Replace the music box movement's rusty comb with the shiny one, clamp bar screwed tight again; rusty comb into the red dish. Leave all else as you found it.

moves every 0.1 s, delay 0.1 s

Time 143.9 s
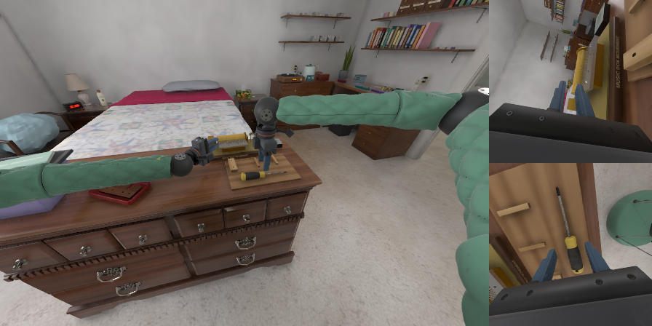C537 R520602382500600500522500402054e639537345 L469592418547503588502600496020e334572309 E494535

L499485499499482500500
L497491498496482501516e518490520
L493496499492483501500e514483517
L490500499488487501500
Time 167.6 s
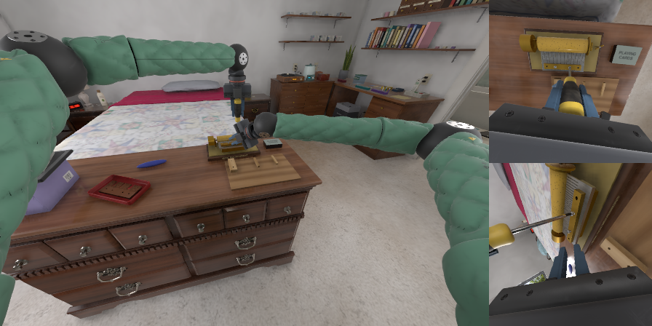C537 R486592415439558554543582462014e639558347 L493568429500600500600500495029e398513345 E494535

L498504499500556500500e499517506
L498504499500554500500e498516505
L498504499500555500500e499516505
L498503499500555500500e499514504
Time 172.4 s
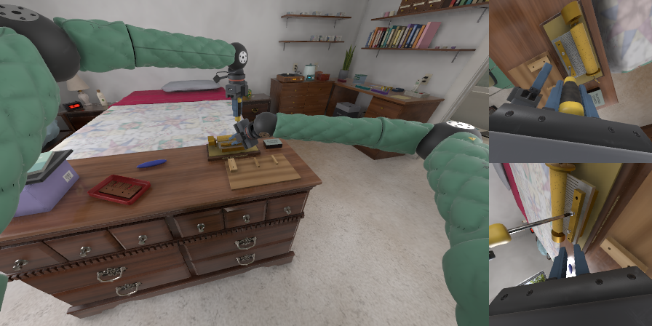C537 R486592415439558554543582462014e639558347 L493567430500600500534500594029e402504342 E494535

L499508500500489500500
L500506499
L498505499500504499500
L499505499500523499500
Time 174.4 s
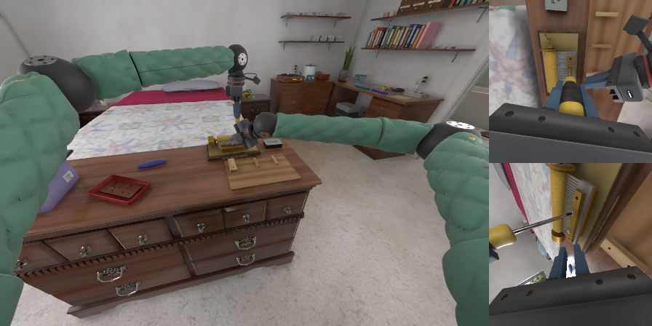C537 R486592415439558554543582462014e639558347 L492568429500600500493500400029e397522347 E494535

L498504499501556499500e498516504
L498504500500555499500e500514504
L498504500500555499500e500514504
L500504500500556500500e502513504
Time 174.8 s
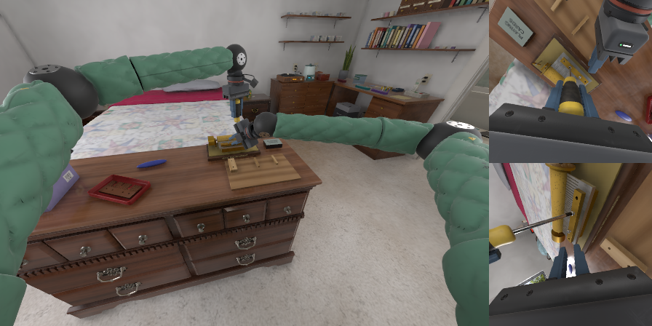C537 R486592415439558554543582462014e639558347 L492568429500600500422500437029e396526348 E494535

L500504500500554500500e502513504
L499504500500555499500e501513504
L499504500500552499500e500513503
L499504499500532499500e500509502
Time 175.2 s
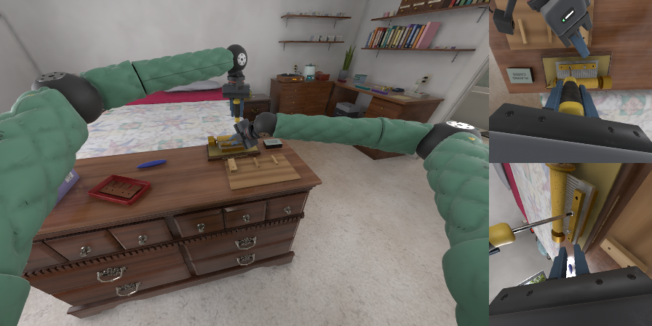C537 R486592415439558554543582462014e639558347 L492568430500600500401500512029e396530349 E494535

L500504499500513500500
hold
hold
L499500499500498499500
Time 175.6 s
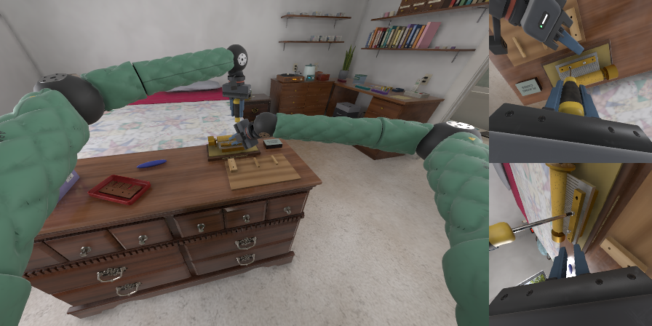C537 R486592415439558554543582462014e639558347 L492568430499600500405499531029e396530350 E494535

L499496499500495499500
L498496499500496499500
L498497499500495499500
L499499498500478500500
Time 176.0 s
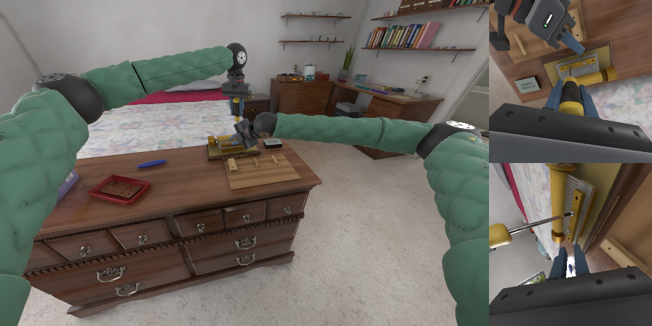C537 R486592415439558554543582462014e639558347 L492567430500600500403500526029e396530349 E494535

L499499498500458500500e503495500
L499500498500449500500
L499499498500446500500e502493499
L499500498500446500500
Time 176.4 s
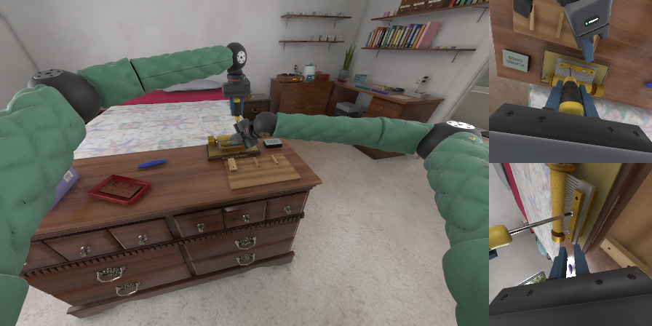C537 R486592415439558554543582462014e639558347 L492567429500600500410500456029e396527349 E494535

L500499498500446500500e503493499
L500500498500447500500
L500499499500447500500e504492499
L500499499500447500500
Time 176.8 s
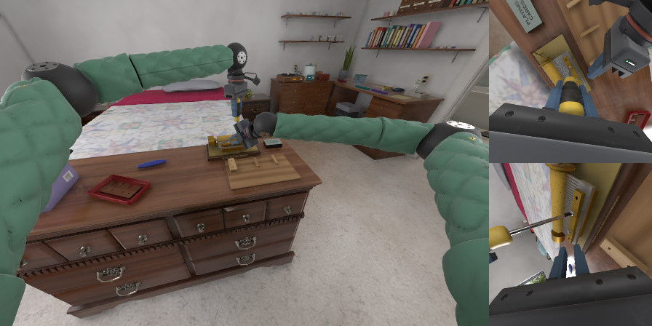C537 R486592415439558554543582462014e639558347 L492567429500600500460500408029e396525348 E494535

L500499498500446500500e504492499
L500500498500447500500
L499499499500447499500e503491498
L499500499500447499500
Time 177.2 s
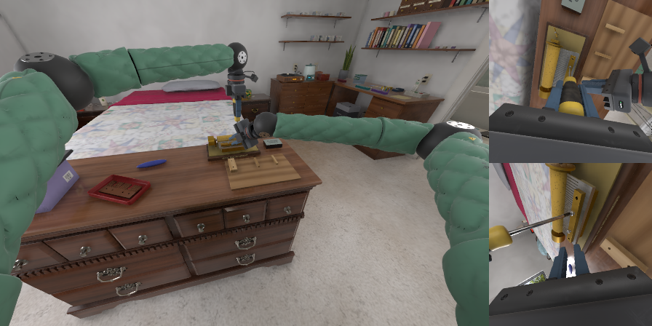C537 R486592415439558554543582462014e639558347 L492567429500600500538500407029e397520347 E494535

L500500499500446500500e506490499
L501500499500446500500
L500499499500446500500e506489498
L501500499500446500500
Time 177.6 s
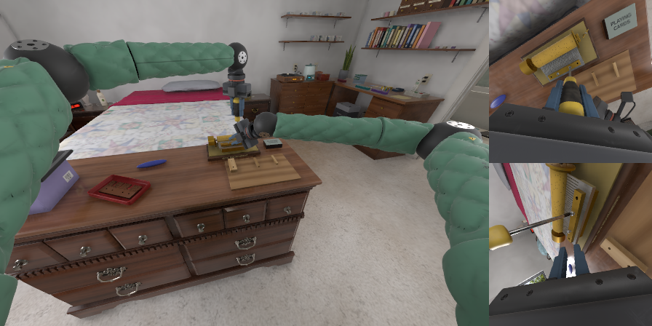C537 R486592415439558554543582462014e639558347 L492567429500600500593500464029e398515346 E494535

L500499500500447500500e507490498
L500500500500447500500
L499499500500447500500e507489498
L499499500500446500500
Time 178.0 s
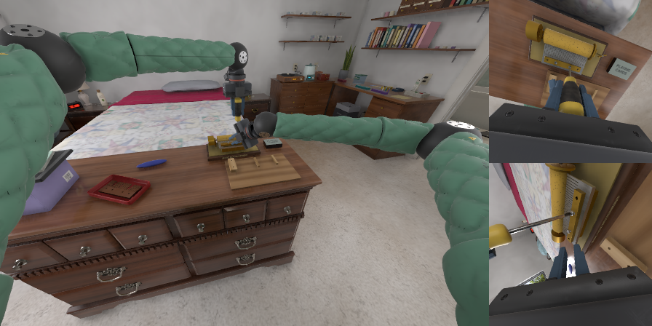C537 R486592415439558554543582462014e639558347 L493567429500600500591500542029e400510344 E494535

L499499499501447500500e506488497
L498500498501447499500e507487497
L499500500500451500500
L499504500500469500500
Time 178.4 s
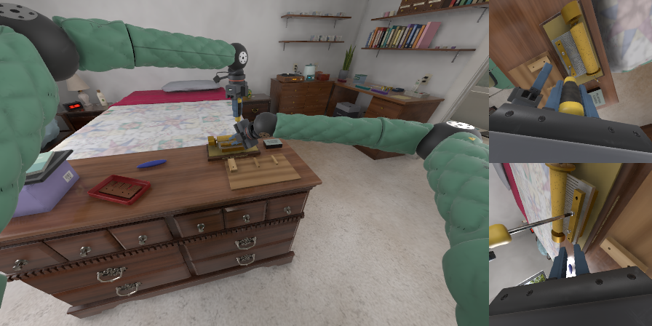C537 R486592415439558554543582462014e639558347 L493567429500600500534500594029e402503342 E494535

L500507499500489500500
L499506499
L500505499500504500500
L500505499500523500500e499509504
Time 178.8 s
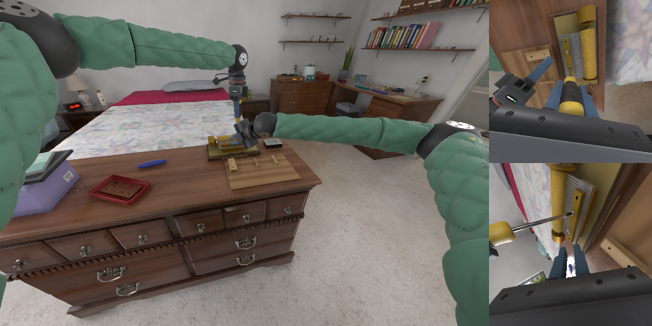C537 R486592415439558554543582462014e639558347 L493568430500600500516500599029e403502342 E494535

L499505498500543499500e496515506
L498505498500552499500e494519507
L498505498500556499500e493521507
L499505498500556500500e496520508
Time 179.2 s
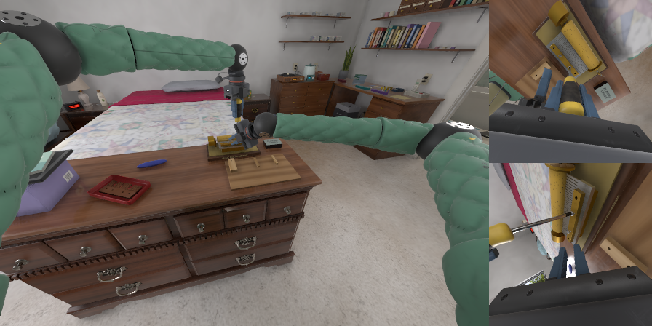C537 R486592416439558554543582462014e639558347 L493568430500600500570500571029e401506343 E494535

L499505498500556500500e496520507
L499505498500556500500e497520507
L499504498500556500500e496519506
L499504498500555500500e497518506
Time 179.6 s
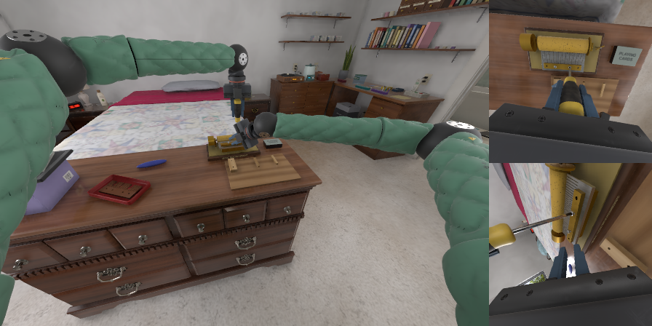C537 R486592415439558554543582462014e639558347 L493568429500600500599500488029e398513345 E494535

L499504498500556500500e497519506
L497504499500555499500e497517505
L497504499500555499500e498515505
L498504499500556500500e499516505
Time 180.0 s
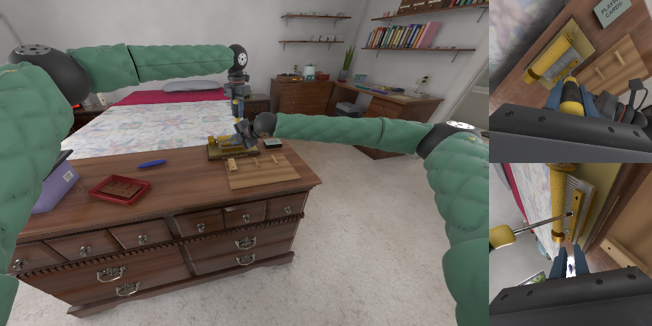C537 R486592415439558554543582462014e639558347 L492568429500600500567500426029e397517346 E494535

L499504500500556500500e500516505
L499504500500556500500e500516505
L499504500500555500500e499515504
L498504499501555499500e498515504
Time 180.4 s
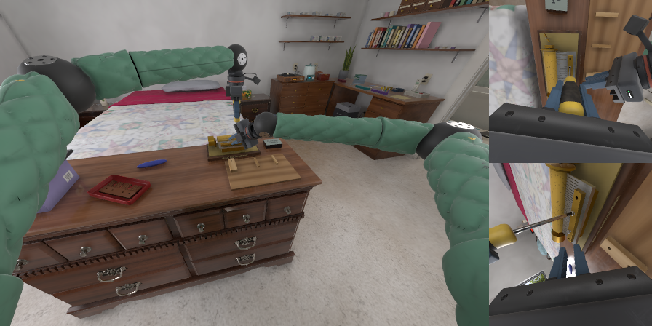C537 R486592415439558554543582462014e639558347 L492568429499600500493500400029e397522347 E494535

L498504500500555499500e498515503
L498504500500556499500e500515504
L500504500500556500500e501514504
L500504500500555500500e502513504
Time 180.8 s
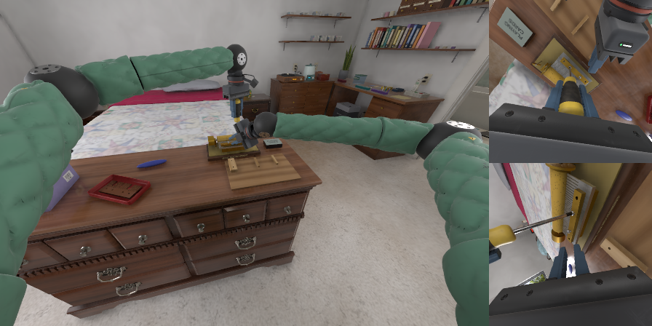C537 R486592415439558554543582462014e639558347 L492568429500600500423500436029e396526348 E494535

L499504500500556499500e501513504
L499504500500556499500e500513503
L499504500500552499500e500512503
L499504499500532499500
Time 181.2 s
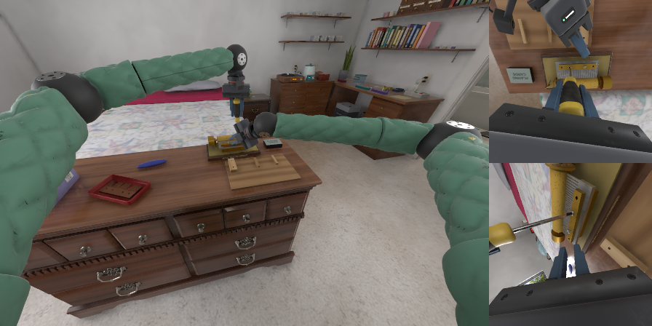C537 R486592415439558554543582462014e639558347 L492568430500600500402500521029e396530350 E494535

L499504499500513499500
L499504499
hold
L500503499500500500500
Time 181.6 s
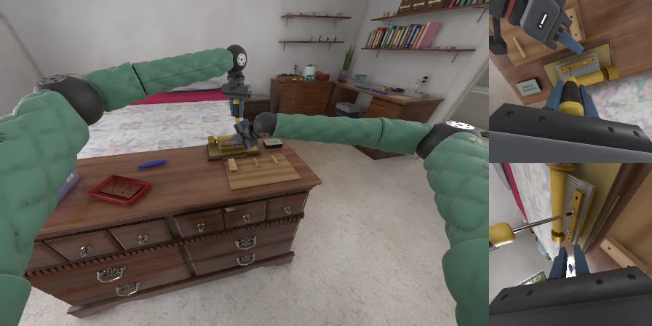C537 R486592415439558554543582462014e639558347 L492569430500600500405500531029e396531350 E494535

L500500499500497500500
L498496499500495499500
hold
L500497499500495500500
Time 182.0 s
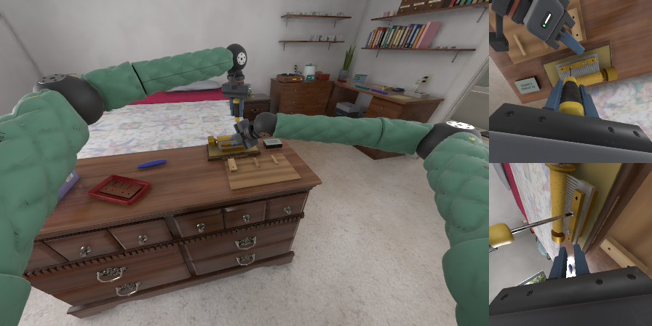C537 R486592415439558554543582462014e639558347 L492568430500600500404500527029e396531349 E494535

L500499498500477500500e504497501
L499499498500458500500
L498499498500450500500e501496499
L499500498500446500500e502493499
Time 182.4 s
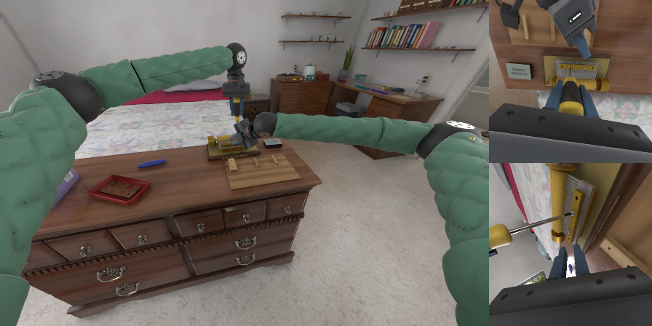C537 R486592415439558554543582462014e639558347 L492567429500600500401500485029e396529349 E494535

L499500498500446500500
L500499498500446500500e503493499
L500500498500446500500
L500499498500446500500e503493499
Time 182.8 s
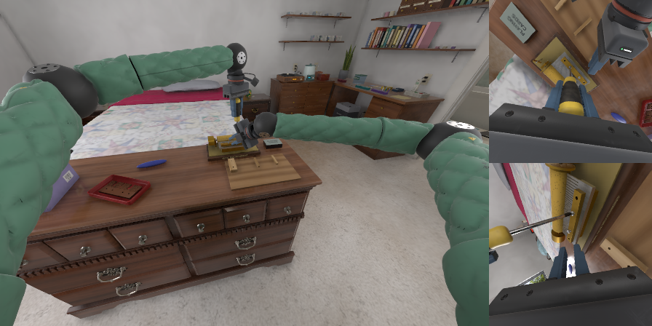C537 R486592415439558554543582462014e639558347 L492567429500600500443500418029e396525348 E494535

L500499498500447500500e504492499
L500499498500447500500e504490498
L499500499500447499500
L499500499500446499500e504491499
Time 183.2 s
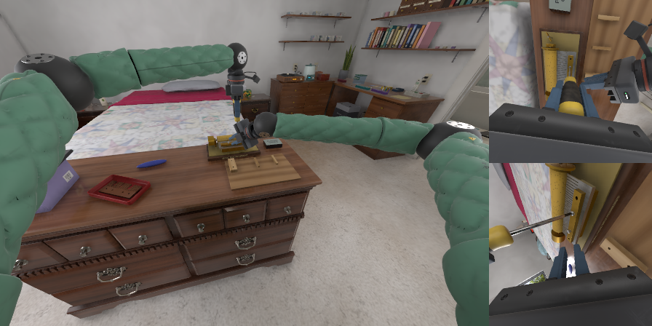C537 R486592415439558554543582462014e639558347 L492567429500600500519500402029e397521347 E494535

L501500499500446500500
L501499499500446500500e506491499
L501499499500446500500
L500499499500447500500e506491499
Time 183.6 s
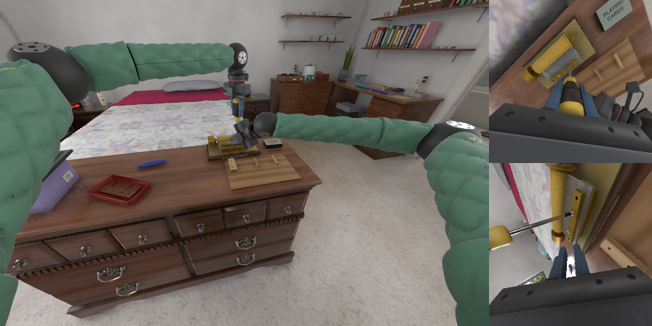C537 R486592415439558554543582462014e639558347 L492567429500600500584500445029e397516346 E494535

L500500500500446500500
L500500500500446500500e506489497
L499500500500446499500
L500499500500447500500e506490497
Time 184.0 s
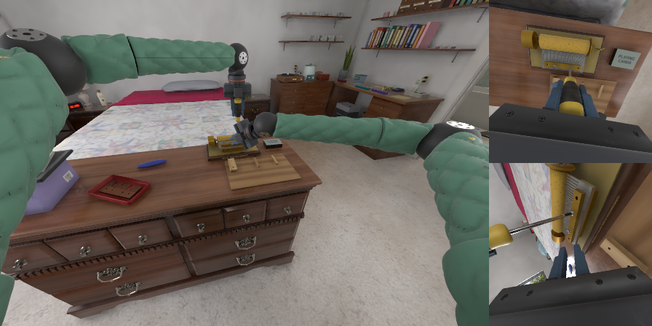C537 R486592415439558554543582462014e639558347 L493567429500600500597500523029e399511344 E494535

L498499500500448500500e507488497
L499499500500447500500
L499499500500446500500e507488496
L499501499500449500500
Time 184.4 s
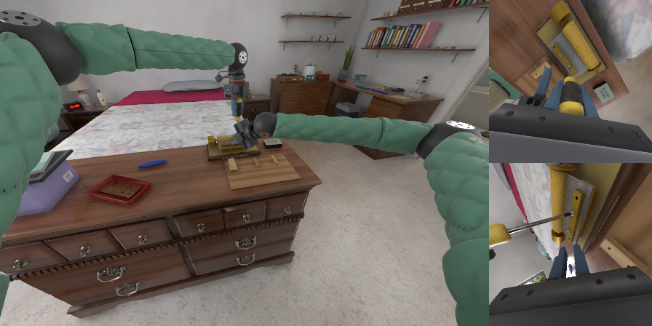C537 R486592415439558554543582462014e639558347 L493567430500600500552500586029e401506343 E494535

L499504498501469500500
L499508498e503501501
L499506499500498500500
L500504499500503500500
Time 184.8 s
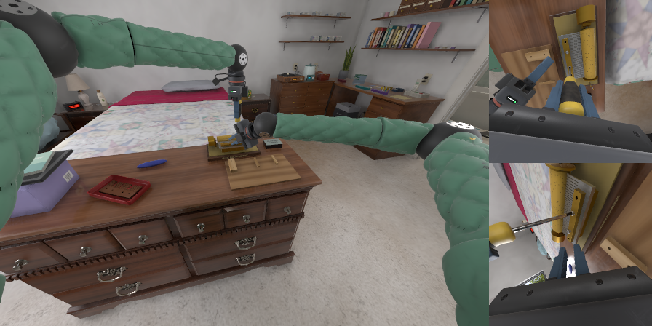C537 R486592415439558554543582462014e639558347 L493568430500600501516499599029e403502341 E494535

L500505499500523500500
L500505498500544500500e495518507
L499505499499553499500e496519508
L499504499499555499500e496520508
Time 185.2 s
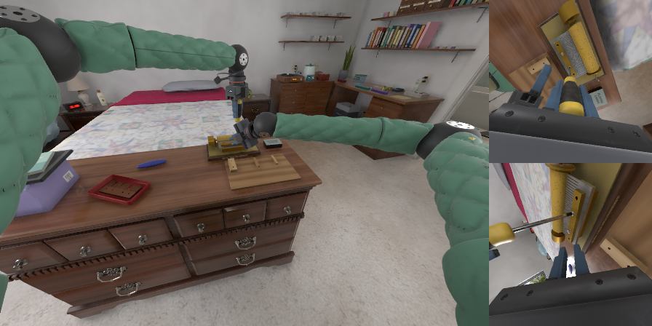C537 R486592416439558554543582462014e639558347 L493568430500600501555500584029e402504342 E494535

L500504498500556500500e495521507
L500504498500555500500e495520506
L498504498500556499500e495520507
L498504498500556499500e494519506
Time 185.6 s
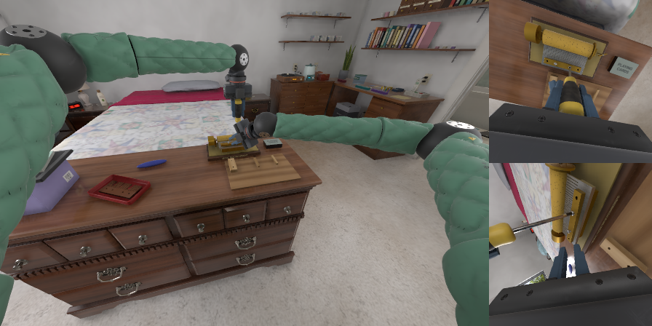C537 R486592415439558554543582462014e639558347 L493568429499600500598501518029e400510344 E494535

L498504498500556499500e496519506
L499504499500555500500e498518506
L499504499500556500500e499517506
L499504499500554500500e498515504
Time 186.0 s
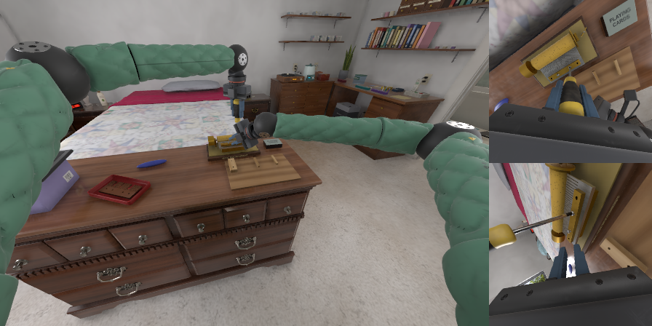C537 R486592415439558554543582462014e639558347 L493569429500600500581500441029e398516346 E494535

L497504499500556499500e498517505
L497504499500556499500e497517505
L499504499500554500500e499517505
L499504500500556500500e501515505
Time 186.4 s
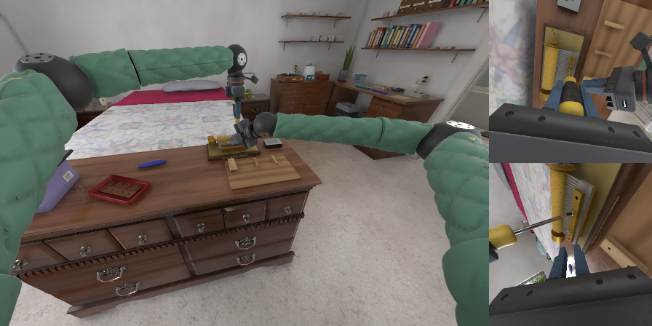C537 R486592415439558554543582462014e639558347 L492569429500600500513500401029e396521347 E494535

L498504500500555499500e500513504
L498504500500556499500e499515504
L500504500500555500500e501515504
L500504500500555500500e501514504
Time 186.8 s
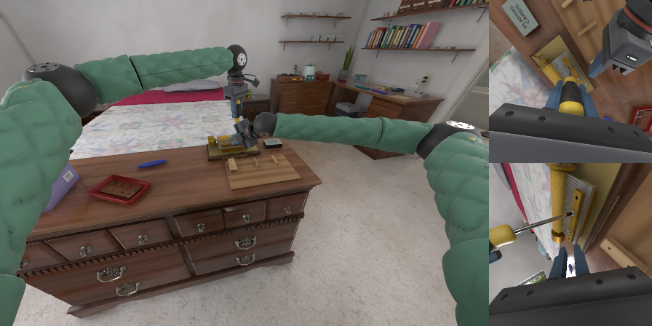C537 R486592415439558554543582462014e639558347 L492569429500600500436500423029e396525348 E494535

L499504500500555499500e499513503
L499504500500555499500e500512503
L499504500500555499500e500514503
L499504500500551499500e500513503
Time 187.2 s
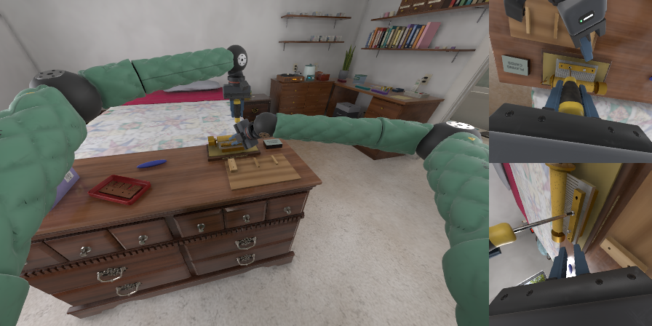C537 R486592415439558554543582462014e639558347 L492569430499600500400499492029e396528349 E494535

L499504499500533499500
hold
hold
hold
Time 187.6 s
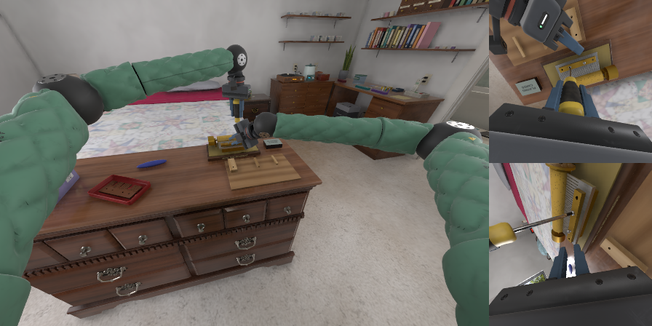C537 R486592415439558554543582462014e639558347 L492569430500600501405500531029e396530350 E494535

L498500500499498499500
L500496500499496500500
L500496499500496500500
L500497498501495500500
